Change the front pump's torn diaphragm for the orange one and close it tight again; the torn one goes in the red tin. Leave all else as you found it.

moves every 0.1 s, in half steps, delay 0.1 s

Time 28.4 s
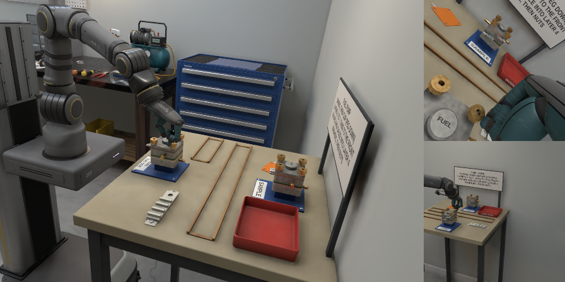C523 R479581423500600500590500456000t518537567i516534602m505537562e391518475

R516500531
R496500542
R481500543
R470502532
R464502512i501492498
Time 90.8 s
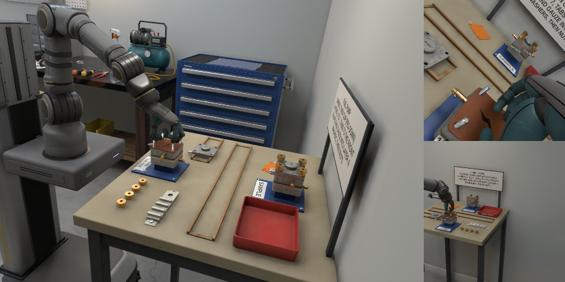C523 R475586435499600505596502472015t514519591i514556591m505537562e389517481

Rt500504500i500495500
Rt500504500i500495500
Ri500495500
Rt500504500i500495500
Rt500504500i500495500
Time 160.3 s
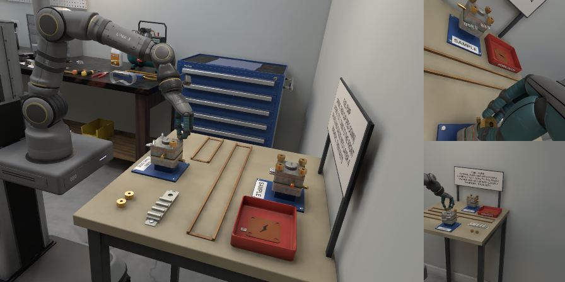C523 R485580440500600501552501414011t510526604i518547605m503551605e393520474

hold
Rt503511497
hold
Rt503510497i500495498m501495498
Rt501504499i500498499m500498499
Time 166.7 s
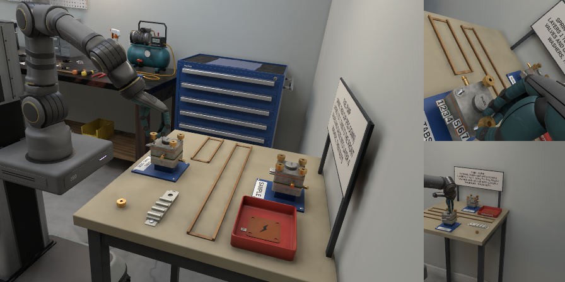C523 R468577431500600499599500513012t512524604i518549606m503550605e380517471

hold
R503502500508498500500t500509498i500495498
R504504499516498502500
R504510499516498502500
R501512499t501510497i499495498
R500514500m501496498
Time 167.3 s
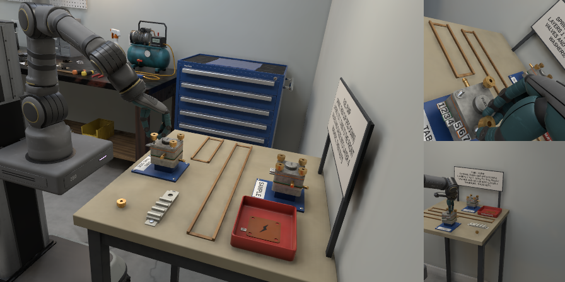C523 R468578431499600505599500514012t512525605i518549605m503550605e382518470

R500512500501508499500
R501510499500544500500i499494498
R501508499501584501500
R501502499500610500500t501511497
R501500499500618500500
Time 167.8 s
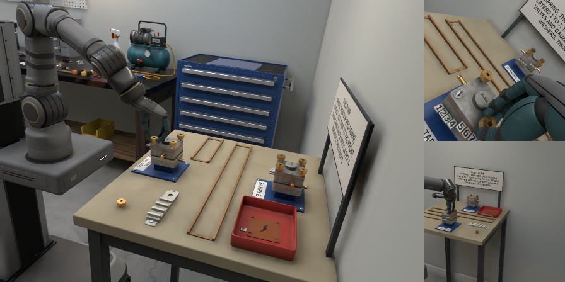C523 R468580431500600507599501488012t512525604i517549605m504551605e380517471

R501500499499618499500m500495498
R501500499499618499500i500493497
R501500499499620499500
R502498496497600497500
R502498496496566498500
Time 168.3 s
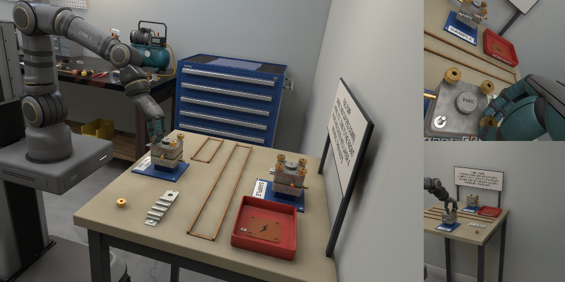C523 R468580431505600506561502421012t511526604i518549605m503552605e376517476

hold
hold
hold
hold
R500498500t501507498i500496499m500496499
Rt500502500i500499500m500499500
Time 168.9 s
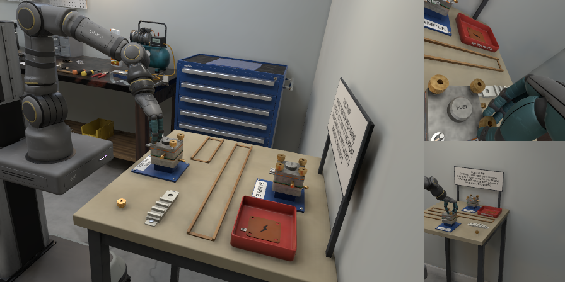C523 R468580431506600503544500410012t512525604i518549605m503551605e379517475

R500496500t500499500i500501500m500501500
Rt500499500i500501500m500501500
R501496499t500498500i500502500m500502500
R500492497t500498500i500502500m500502500
R497476486500494500500t500494500i500508500m500507500
R492462469500484500500t501492500i500511500m500510499
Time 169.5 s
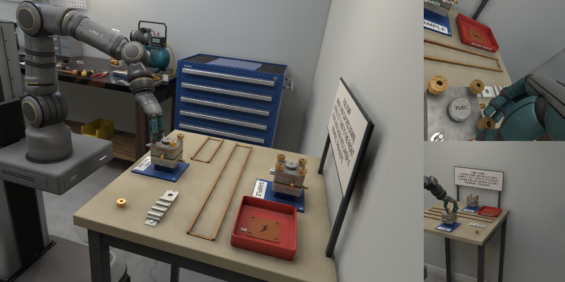C523 R468579431506600503544500410018t511523604i518552605m503554606e378517475

R482464432500466503500
R473476393498452504500t501496500i500506500
R465490365497440503500m500502500
R461500349497436503500
R459514348494434503500
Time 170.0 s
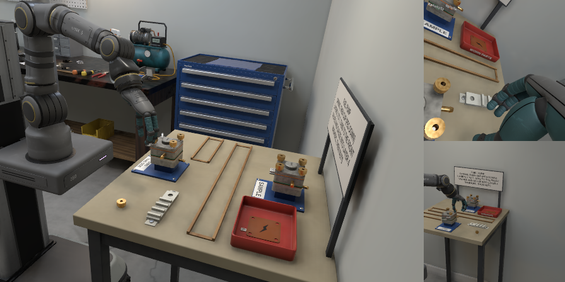C523 R464575415503600504566501425035t512515604i518563605m503563605e378517474

R462536356493432501500
R471572386493432501500
R479604420493434501500
R490614457494448500500
R495604480494462500500
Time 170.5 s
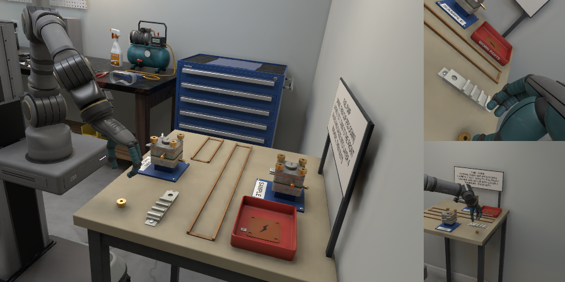C523 R457586391500600502592501460035t512515604i518563605m503564605e388520462

R499570493
hold
hold
hold
hold
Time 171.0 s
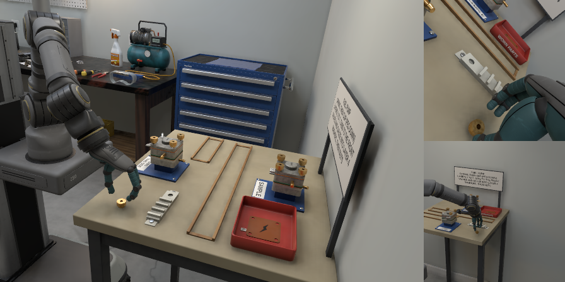C523 R457597390500600500596500472035t512515604i518563605m503564605e391522455

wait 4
R501498501
hold
hold
R500500500
hold
hold
R500512500t501506500i500495500m500495500
R500524500
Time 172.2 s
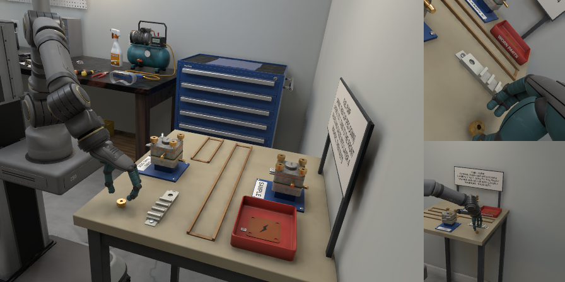C523 R457597390500600500596500472035t512515604i518563605m503564605e391522456

R500532500
R500532500t500505500i500495500m500495500
R500522500t500504500i500495500m500495500
Rt500504500i500495500
Rt500504500i500495500m500495500
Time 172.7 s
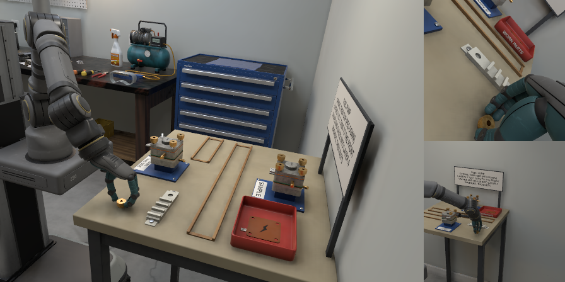C523 R457602390500600500596500472020t513523604i518555605m503556605e392523454

Rt500504500i500495500m500495500
Rt500504500i500495500
Rt500499500i500495500m501500500
Rt500504499i499498499m500499499
Rt500509497i499497498m500498499
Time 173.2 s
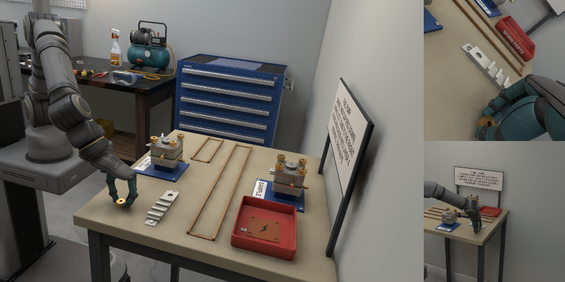C523 R457602390500600500596500472014t513524605i518550606m504552605e392523454

R501484499t501512497i499496498m500497499
R501464499500498500500t501509498i500496499
R501430499500494500500
R500400503501488499500t500507498i500495498
R503376514500482500500
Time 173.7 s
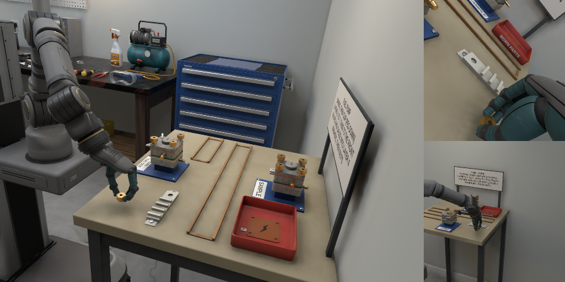C523 R457596390500600500596500474012t513527604i518550606m503552605e392522455

R508368534500478500500
R517388570500476500500
R527418604500474500500
R533454629501474501500
R538478644501474501500t501509498m500496499
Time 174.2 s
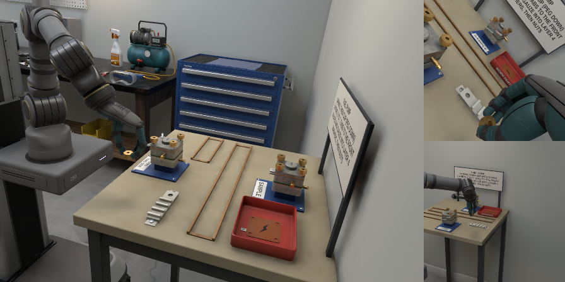C523 R460575401500600500599500488012t513526604i518550605m503552605e387520462

R539492648501476501500t501510497i499494498m500495498
R539498651500476500500t501511497
R538500649500474500500
R537502642501476499500
R530514618501480499500
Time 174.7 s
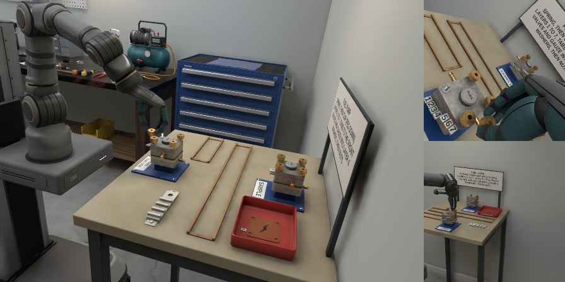C523 R467573427500600499600500504011t513527604i517550605m503552605e380517471

R522526587501486499500
R513526551
R507518524501496501500
hold
hold
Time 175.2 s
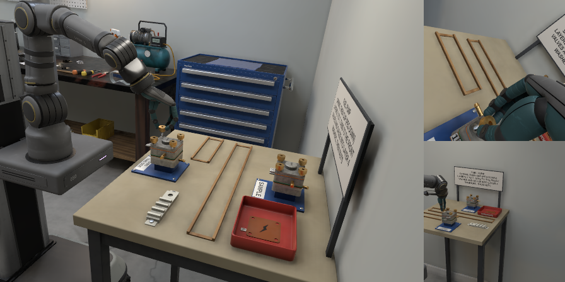C523 R471577444500600500599500513011t513527604i517550605m503552605e377517474

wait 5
R502500496
hold
hold
hold
hold
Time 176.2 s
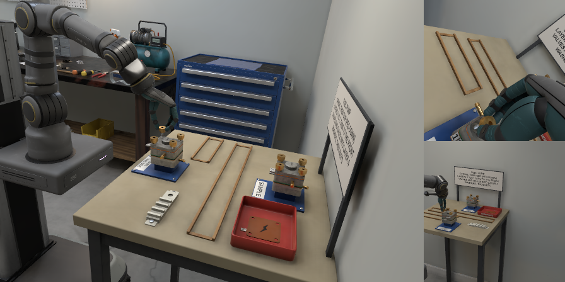C523 R471577444500600500599500513011t513527604i517550605m503552605e378517474

R501502501
R501504504
R501508504
R501512501
R500514500
R501514499500506500500t500510497
R501510499500538500500
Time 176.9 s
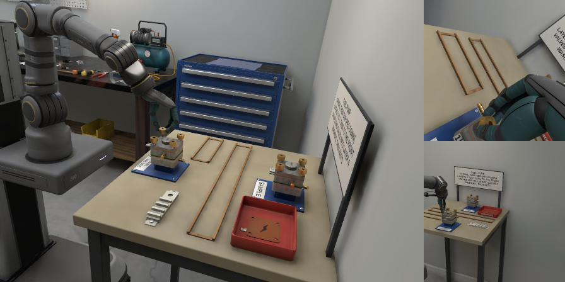C523 R471579445500600500599500513011t513527604i517550605m503552605e378517474

R503506500500576500500e477500533
R503500500499606499500
R503500500500620500500
R504500499500624500500
R503502497500630500500
